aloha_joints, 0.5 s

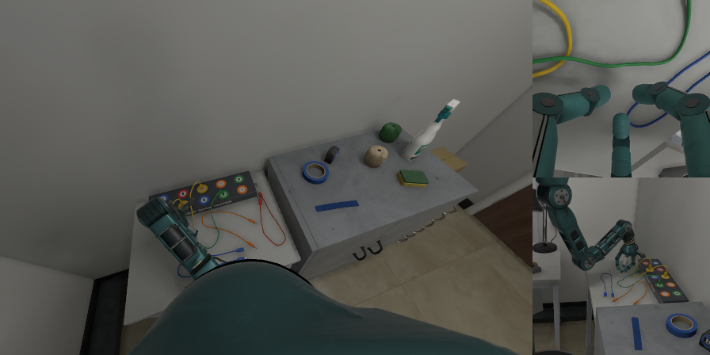R joints -34 18 107 -8 -100 -166, 402 215 49, -23 -7 -97, -93 -28 24, 26, tips 0 -21 152, 19 11 152, -19 11 153. Torso joints 648. Base. Camera 102 -17 735, 59 -14 -79, -23 -97 0
[-0.600, 0.321, 1.861, -0.135, -1.743, -2.893, 0.18, 0.000, -0.021, 0.152, 0.019, 0.011, 0.152, -0.019, 0.011, 0.153, 0.648, 0.000, 0.000, 0.000]

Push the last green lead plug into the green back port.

[-0.558, 0.301, 1.793, -0.116, -1.653, -2.916, 0.17, 0.000, -0.021, 0.152, 0.019, 0.011, 0.153, -0.020, 0.011, 0.153, 0.648, 0.000, 0.000, 0.000]
